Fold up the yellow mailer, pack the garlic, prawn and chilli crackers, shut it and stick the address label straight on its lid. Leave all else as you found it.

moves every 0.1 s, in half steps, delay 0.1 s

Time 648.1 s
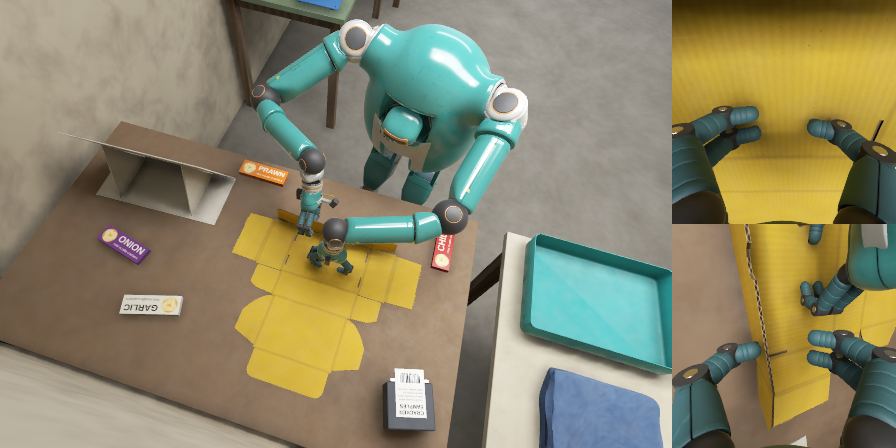C561 R498769398497593463468464413046t500467632i512531631m488531630e461723482 L514786370499600497592500461046t500532629i512468630m488469631e589717377

R515516538518504505500t500500498
R512518530518504505500t500501498 Li500495505
R507516522512502504500
R505508511507502503500
hold
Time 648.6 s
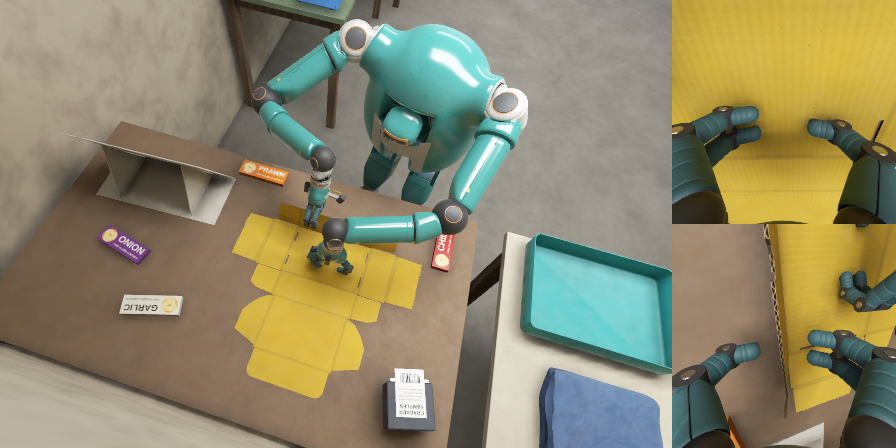C561 R501772406491596474467473410046t500468630i512531631m488531630e462724481 L514786370499600497592500461046t500532629i512468631m488469631e589717377

hold
R498502497t500499500i500499500 L506516501
R498508497500498500500t500503500i500495500m500495501 L507502500t500504506i500485514m500491510
R495514496497496499500 L506486498t500511514i500475519m500485516
R494516494496496500500t500503500i500495500m500495500 L503474498499498498500t500517515i500479516m500487512
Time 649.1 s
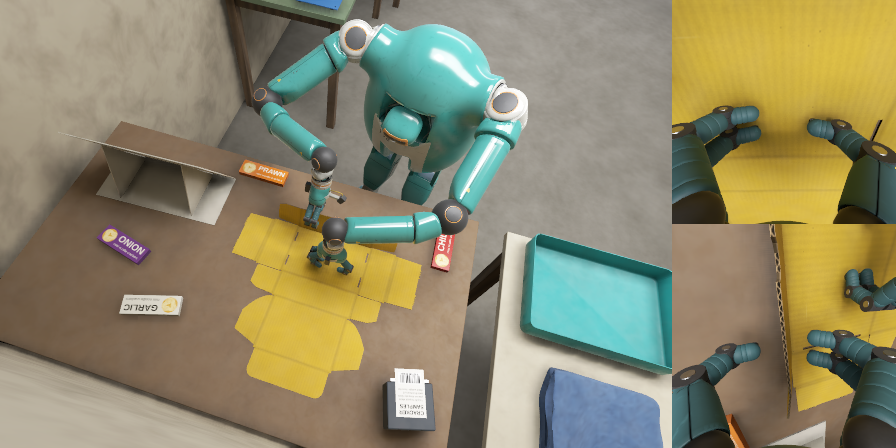C561 R501773406490597476467474409045t500468630i512530631m488530630e462724480 L515785369499600497592499461048t500533631i512467633m488467633e589716377

R492516495498496501500t500506500i500495500m500495500 L501468494499494498500i500482509m500492506
R493516497498496501500i500495500m500495500 L499462487499492498500i500488502m500496502e499472491
R495514496496496500500i500495500m500495500 L500454481500490500500i500500498
R499510498t500503500i500495500m500495500 L502466485500492500500i500505497
R500506500500500500500t500503500i500495500m500495500 L502478489500494500500
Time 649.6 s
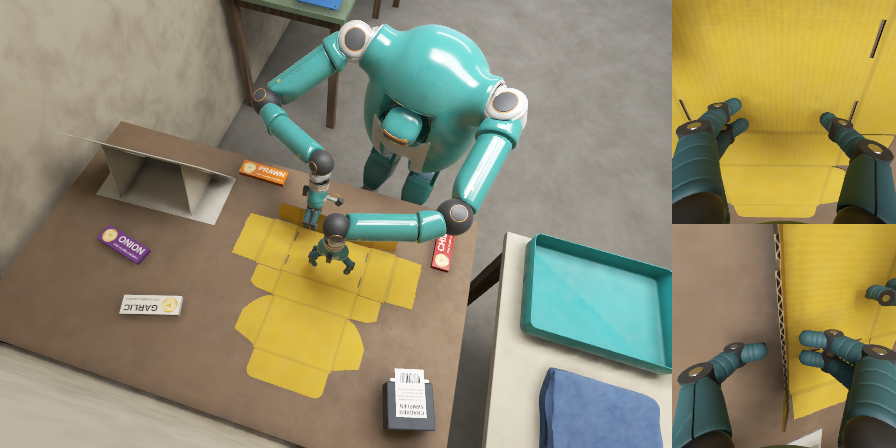C561 R499777405491596472471471409030t500475630i512522631m488522631e462725482 L515775367500600497594499466084t500550646i512445649m488451646e590710374

Rt500503500i500495500m500495500 L501490494
R500502500t500504500i500495500m500495500
Rt500504500i500495500m500495500 L500502500
Rt500504500i500495500m500495500
Rt500504500i500495500m500495500
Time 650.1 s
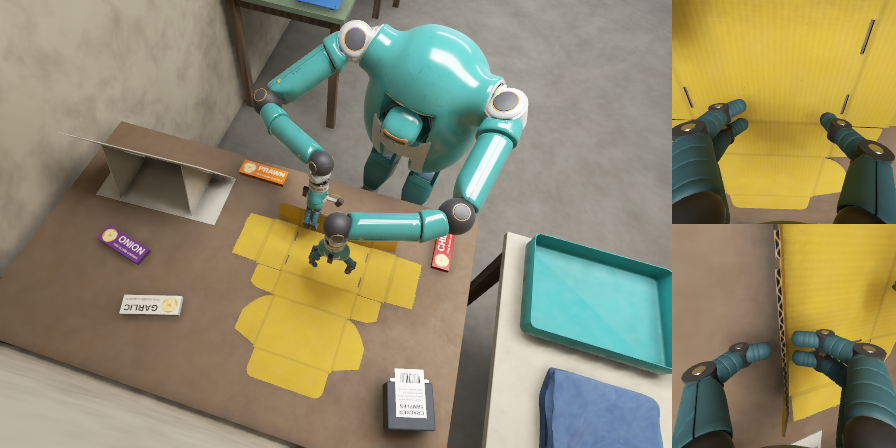C561 R499777405491596472471471409018t500480630i512515631m488515631e462726482 L515771365500600496595499469081t500550646i512451647m488451646e590709373

Rt500505500i500495500m500495500
Rt500505500i500495500m500495500
Rt500505500i500495500m500494500
Rt500505499i500495499
Rt500505499m500496499
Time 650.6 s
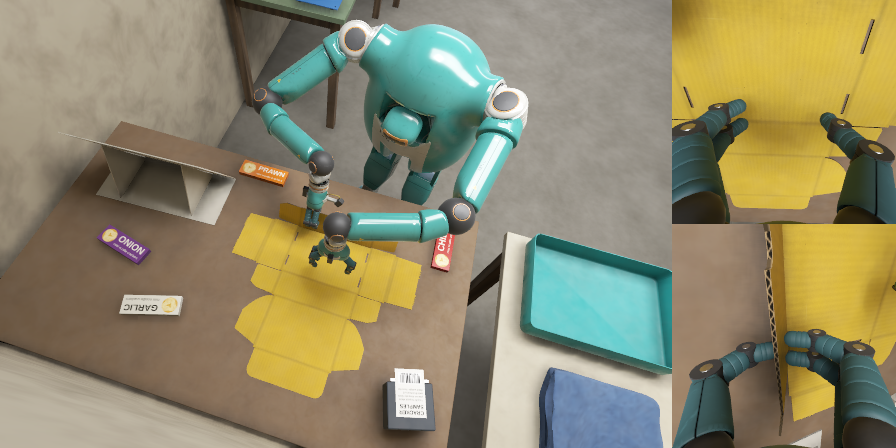C561 R499777405491596472471471409004t500487630i512508631m488508631e462726482 L515771365500600496595499469081t500550646i512451647m488451646e590709373

Rt500501499i500499500m500499499
Rt500503497i500497498m500497497
Rt500506495i500495497m500494496
Rt500508494i500493495m500493495
R501500502t500508495i500494496m500493496
R508500505500502500500i500493497 L504502502
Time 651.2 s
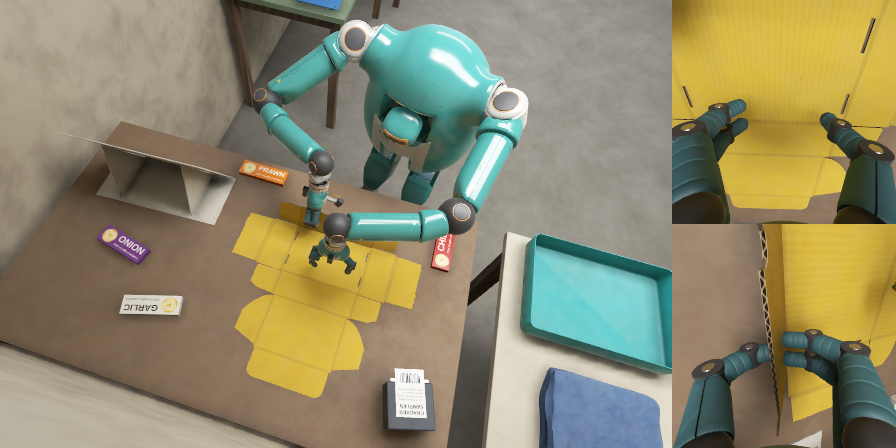C561 R499777405491596472471471409000t500489629i512505630m488505630e462726482 L515772365500600496595499468081t500550646i512451647m488451646e590709373

R511502507500504500500m500493497 L506502506500504500500
R518502510500508500500 L509500506500508500500
R522502512500510500500 L510500508500510500500
R527502513502510499500e508506490 L511502510500510500500
R528502515502510499500 L513502509500510500500
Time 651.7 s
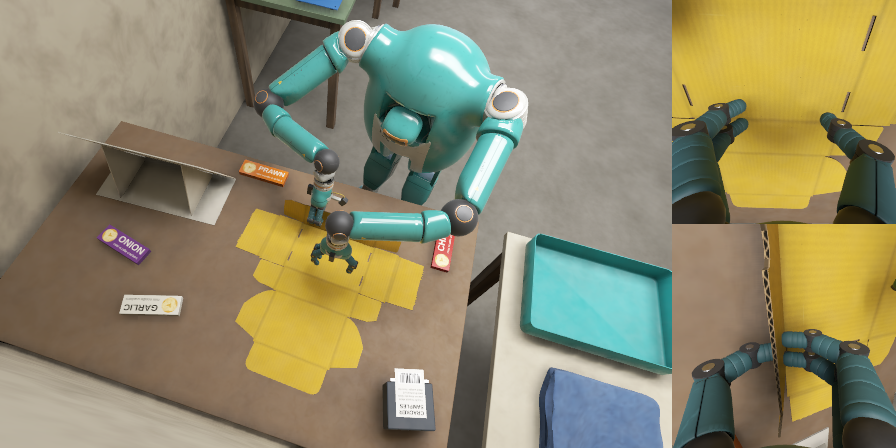C561 R503777407489595472466470411000t500489629i512505630m488505630e463727482 L517772366499600496593499464081t500550646i512451647m488451646e592709373

R530502514502510499500 L513500509500510500500
R530502514500512500500 L514500510500512500500
R530502514500512500500 L514500510500512500500
R530500514502512499500 L513502509502510499500
R527500513502510499500 L511502510502510499500
